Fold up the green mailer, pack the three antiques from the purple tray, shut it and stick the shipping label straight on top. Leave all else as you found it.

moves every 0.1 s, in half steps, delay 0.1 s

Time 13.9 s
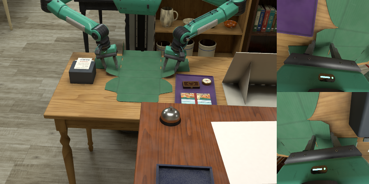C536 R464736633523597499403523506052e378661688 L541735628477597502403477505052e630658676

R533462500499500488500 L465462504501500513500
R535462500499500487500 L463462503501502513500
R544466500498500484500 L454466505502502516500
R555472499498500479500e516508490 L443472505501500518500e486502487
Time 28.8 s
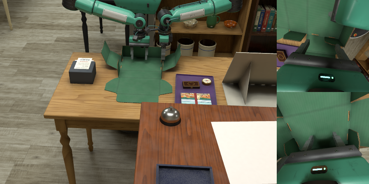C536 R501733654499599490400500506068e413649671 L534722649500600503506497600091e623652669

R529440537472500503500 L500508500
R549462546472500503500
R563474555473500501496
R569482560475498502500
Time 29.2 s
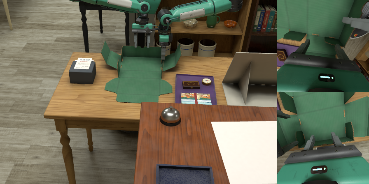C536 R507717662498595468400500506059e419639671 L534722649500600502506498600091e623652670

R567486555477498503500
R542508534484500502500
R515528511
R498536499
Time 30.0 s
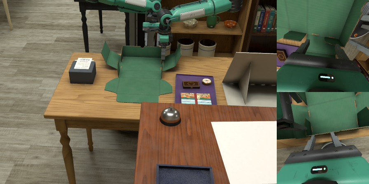C536 R519722672497588453400500506055e439640669 L534722649500600502506498600091e623652670

L490458460
L488462429
L491486408
L495510405e467504476
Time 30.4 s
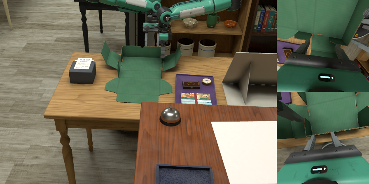C536 R519722672497587451400500506055e440640669 L532717641500600500506500600091e620650668

L495528419e469510477
L494560449e476526485
L497584481e483538490
L499562497
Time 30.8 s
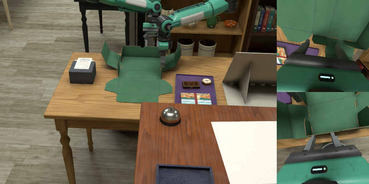C536 R519722672497587451400500506055e440640669 L531723624500600501505499600091e614652664

L499522502
L499500502
hold
L499500502
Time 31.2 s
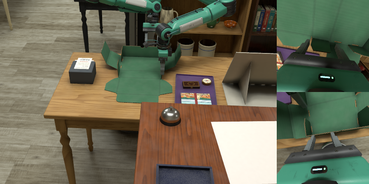C536 R519722672497587451400500506055e440640669 L531731624500600500505500600091e613656663

L500500511
L501496522
L500484529
L500474533
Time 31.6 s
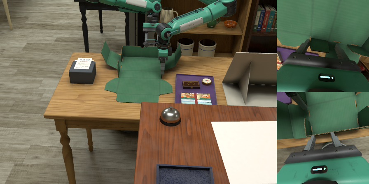C536 R519722672497587451400500506055e440640669 L531731625500600499505501600092e614655664

L502472540
L502472545
L500476548
L501480551504500500503
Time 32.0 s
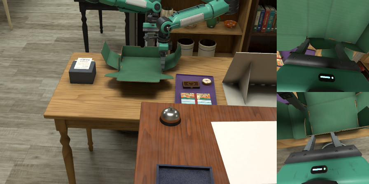C536 R519722672497587451400500505055e440640669 L532725631500600498505502600092e617653666

L501488551
L503492552504500500504
L503498552e508496506
L501502551505500498494
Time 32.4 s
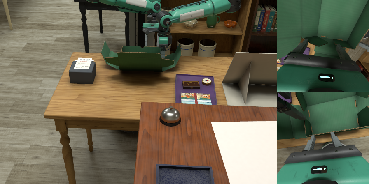C536 R519722672497587451400500505055e440640669 L532721640500600498505503600101e621652668

L502508549
L502516545504502500486
L501520531
L501520518504500500487
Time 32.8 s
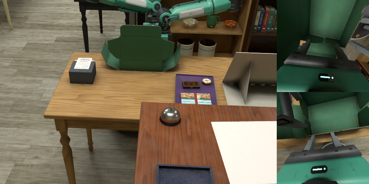C536 R519722672497587451400500505055e440640669 L533722649500600498505502600083e623652669

L501522513
hold
hold
hold
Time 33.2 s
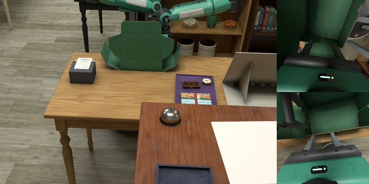C536 R520722672497587451400500506055e440640669 L533722651500600500506500600070e623652670

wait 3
R485476504
R470442504504500500494
R444438492503500499500
R421458482501500498492
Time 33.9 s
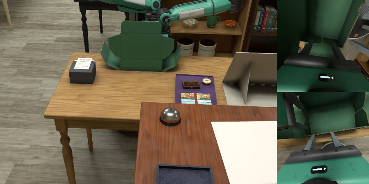C536 R517717672497588452400500505051e436637669 L533722651500600500506500600070e623652669

R404480470
R401488466500500500494
R397490465
R397490466500500500494
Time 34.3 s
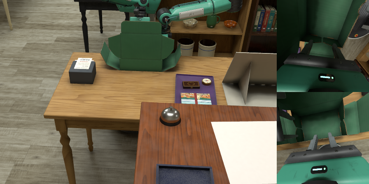C536 R499711667498588453400500505037e415632673 L533722651500600500506500600070e623652670

R397490465
R397490465500500500493
R399490465
R398490467499500502496
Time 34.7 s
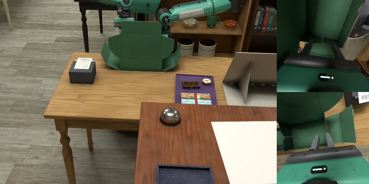C536 R478709659498588453400501505024e391630683 L533722651500600500506500600070e623652670

R398494467
R398496469
R400502474e424504571
R404514479e435508567
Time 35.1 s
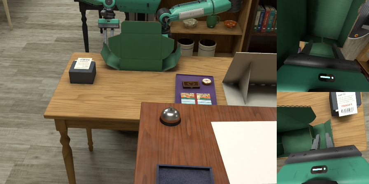C536 R457708652498588453400500505020e371630696 L533722651500600500506500600070e623652670

R433544483
R469564486
R513546491
R545512494500502500507
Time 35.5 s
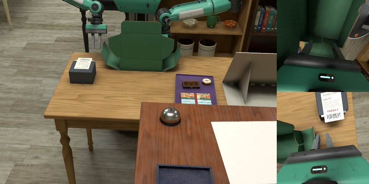C536 R442716648498588453400500505020e362635705 L533722651500600500506500600069e623652670

R556484497499502497500
R554476498501500494515
R549476498500500489500
R549478498498500484517
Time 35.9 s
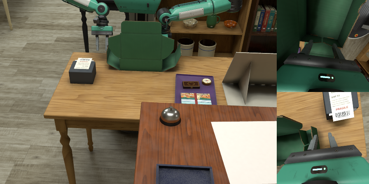C536 R452715647499588453400502506042e368635698 L533722651500600500506500600069e623652670

R549486498498500479500
R549494498498500479507e507512490 L501518503
R552504497499500478500e510516487
R556508497497498477500e508528486
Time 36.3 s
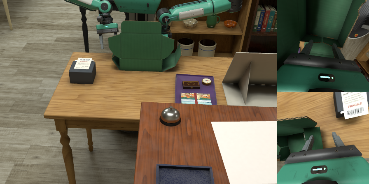C536 R462713646510587452401515506066e371637696 L533722651500600500506500600069e623652670

R556516497497498477500
R552524497498500479500
R543534497500500485500
R534540498499500493482
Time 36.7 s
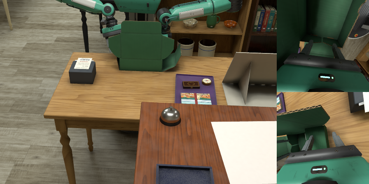C536 R474716646524584451405531506066e373644692 L533722651500600500506500600069e623652670

R522536499501500503500
R517526501501498512475
R506520501501498522500
R499524502502500529493
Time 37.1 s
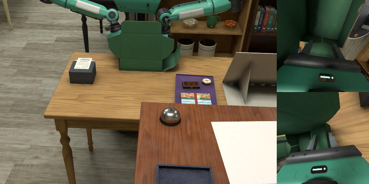C536 R479722645525584451405532506041e378648688 L533722651500600500506500600069e623652670

R494530499503500532500
R494536499504500530490
R490536498504500526492
R492538499502500521490e540502479
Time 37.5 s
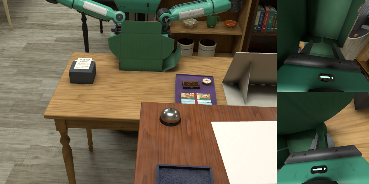C536 R478727645506588452401509506025e388646682 L533722651500600500505500600070e623652670

R486530498501500512487
R480518500499500506500
R484516497497500507500
R485516495491500516495
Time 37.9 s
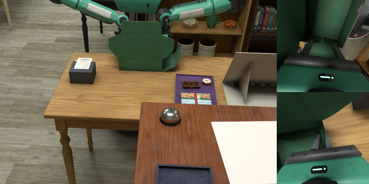C536 R477731645498588452400500505016e392646679 L533722651500600500505500600070e623652670

R484516493488502521500
R486514492489502519500
R488512492493502515500
hold
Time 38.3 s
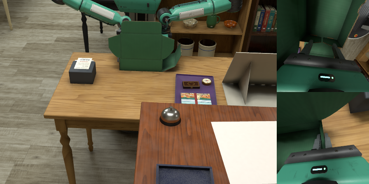C536 R475733644490583446401491505015e397646677 L533722651500600500505500600070e623653670

hold
hold
hold
hold
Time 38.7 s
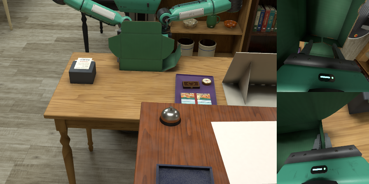C536 R475733644489583445401490505014e398646677 L533722651500600500505500600070e623653670

hold
R492510494498502504508
hold
hold
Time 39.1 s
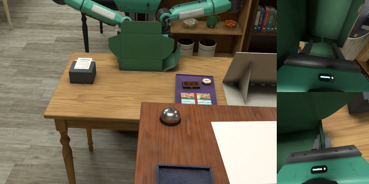C536 R475733644489582445401490505014e398646677 L533722651500600500505500600070e623653670

hold
R491506496
hold
hold
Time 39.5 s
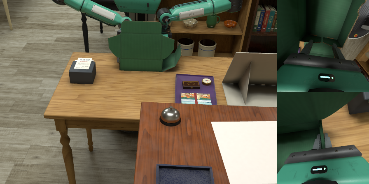C536 R475733644488582444401490505014e398646677 L533722651500600501505499600070e623653670

hold
L500492504493476506500
L502468505488452512497e528490521
L505448504484440517500e532482530
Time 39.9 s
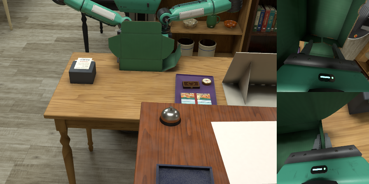C536 R475733644488582444401489505014e398646677 L533722651499600499500501600070e624653670

L513442501484438517480e535480534
L527454494486438516500
L543466487486440516463
L553478485486440516500
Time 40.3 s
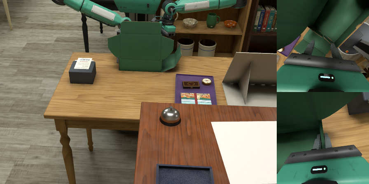C536 R475734643488582444401489505014e398646677 L536711651490598486456509589050e632649678

L557480482486440516489
L557484482486440516500
L558490483484440515500
L558496483484440515500
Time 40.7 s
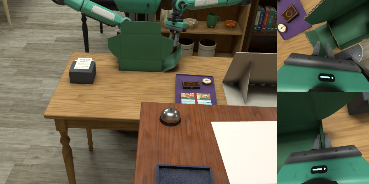C536 R475734643488582444401489505014e398646677 L548707647488595471422509562020e643650690

L558502483486440516500
L558504483486440516500
L556504484487444514500e522502539
L535502491491464509500
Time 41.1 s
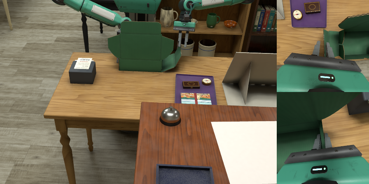C536 R475734643488582444401489505014e398646677 L560708643494590457402503521020e650653702

L512500499
hold
hold
R495518502 L495536496e497522492
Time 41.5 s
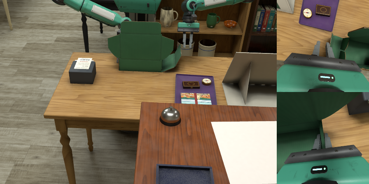C536 R475734643488582444401489505014e398646677 L565708641497588453400500506020e651652705

R492530503 L491566491e489528480
R490542502 L474554495
R488548501500500504506 L452512500500500500508
R488546501 L443488505499500502500
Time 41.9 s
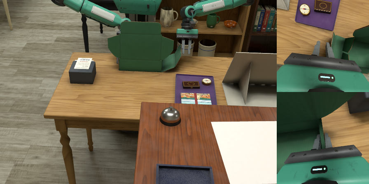C536 R474735644488583445401490506016e397648677 L563717640497588453400500506020e649656701

L446478502501500507524
L451476502501500513500
L451480502502500516516
L451488502501500518500
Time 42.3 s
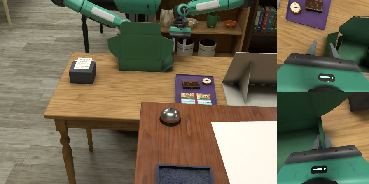C536 R474736644488584448401490506015e397648677 L552713641493588453400495505044e645656693

L449494501502500521506
L446502502501500522500
L444510503501502522500
L444516503501502522500e487514485
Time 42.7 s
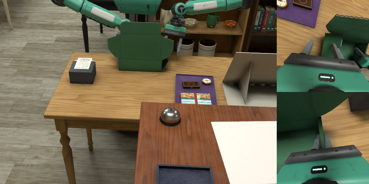C536 R474736644488585448401490506015e397648677 L542712642480587454402481505066e642658690

L446522502502500521500e488516483
L454532504502500514500e485516480
L466540502501500507482
R488532497 L475534502499502497500
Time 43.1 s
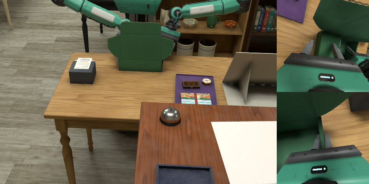C536 R474736644488585448401490506015e397648677 L532717642469583455406467505066e639661686

R488526497 L482524501499502488476
R488520497 L493520501499500478500
R488516497 L500524500500500471492
L503530497499500469500
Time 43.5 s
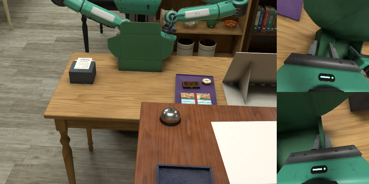C536 R474736644488585448401490506015e397648677 L528723642474585454404474505041e634664680

R490514498 L503534497499500469490
L508536497499500473492
L507538499500500480490
L513530499501500487490
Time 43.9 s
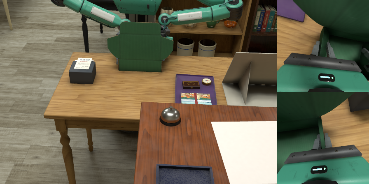C536 R474736644488585448401489506015e397648677 L530728642492588453400495506025e625665672

L514520498499500493490
L511516496495500491500
L511510494489500486497e483500488
L510512492486500483500
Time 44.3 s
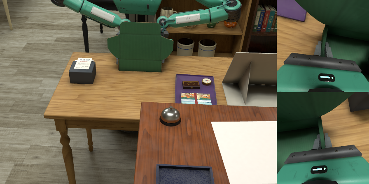C536 R474736644488585448401489506015e397648677 L531732642497587451400501507013e624667671

L509512489484498482500
L509510491491498487500
L508510493497498492496
L507522494
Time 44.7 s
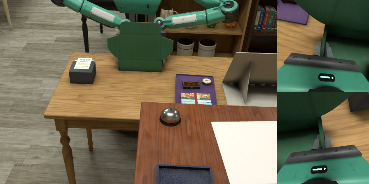C536 R474736644488585448401489506015e397648677 L532733641505583444401510507015e620667669

L507534494
L507546494
L506548496
L506546496496498494507
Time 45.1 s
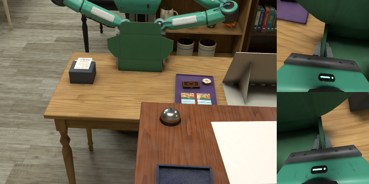C536 R474736644488585448401490506015e397648677 L532735641504583445401510507015e620668669

L507540494494498495500
L507536494494498495505
hold
hold
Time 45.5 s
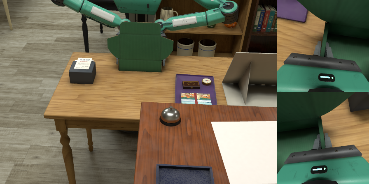C536 R474736644488585448401489506015e397648677 L532736641504585447401510507015e620669669

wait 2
R493516497491498505510 L506534492491498496510
R493514497491498505503 L506530492491498496503
L506522492
R493514497492498503504 L506516492489498495505
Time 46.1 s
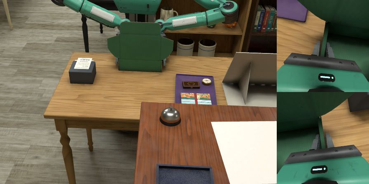C536 R474736644488584448401489506018e397648677 L532736641505585448401510507018e620669669

L504510491e492504494
R493512497492500503500 L503510493
hold
R495514498
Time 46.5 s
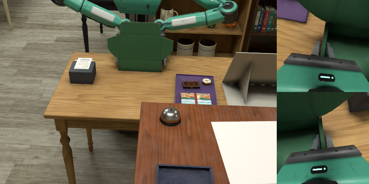C536 R474736644487584448401488505022e398648677 L532736641506584446401512507023e619668668

hold
hold
hold
R497472507493500501513 L501470503494498499513
R500430515 L499428513
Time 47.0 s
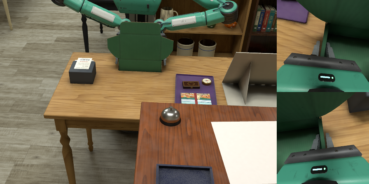C536 R474736644487584447401488506022e398648677 L532736641506584446401512506023e619668668

R503400523 L499398526e505454498
R503400532496500498500 L502398534498502499500e506448501
R500422529503508493500 L510426526502512496500e523456513
R497446521510516487500 L519460515508524493500
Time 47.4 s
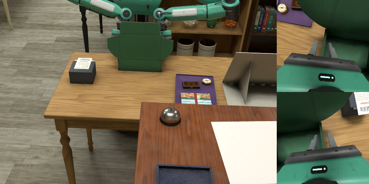C536 R474719648487582445401488506035e395637679 L533718645506583444401512506036e621660668

R494468513515522481500 L527484508511532490500
R493480510516524479503 L528494506513536491500
R491484509517526477500 L528498506513536491500
R491484509517526477500 L530500507511536490500
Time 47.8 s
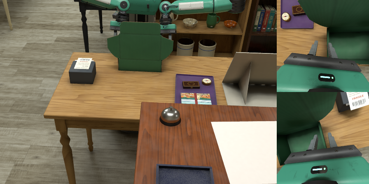C536 R473711651490589455402499519038e390635683 L538713647500586449405516528036e630655676

R491486509517524477500 L528500506511536490500
R491486509517526477500 L528500506513536491500
R491486509517526477500 L529500504513536491500
R491486509517524477503 L531500505511536490500
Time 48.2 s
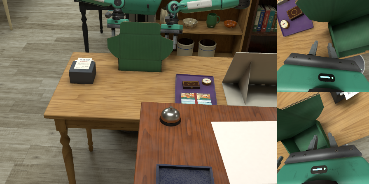C536 R472708653498595468408511538038e383637686 L544713648494591458417519553036e638653685

R492484512517524477500 L530500507511536490500
R492484512517526477500 L528498506513536491500
R491484509517526477500 L528498506513536491500e513488524
R491486509515524476500 L528498506511536490500
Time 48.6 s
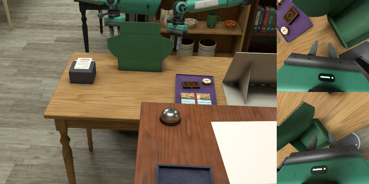C536 R470705655509597479419519556041e376640691 L550713649491595469436518574036e644652692

R491486509515524476500 L528498506512536488500
R491484509517526477503 L531500505514536489500
R491484509517526477500e473510525 L530500507513536491500
R493484510517524477500 L530500507511534490500
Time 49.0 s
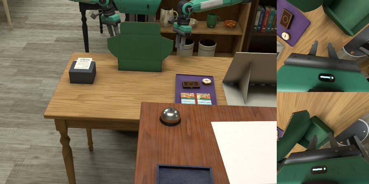C536 R469701656522597488435524572043e369643696 L556713649491598480459514590036e647650697

R492484512517524477500 L530498507511536490500
R491484511517526477500 L529498504511536490500
R491484509517526477500 L528498506512536488500
R491484509517526477503 L528498502512534488504
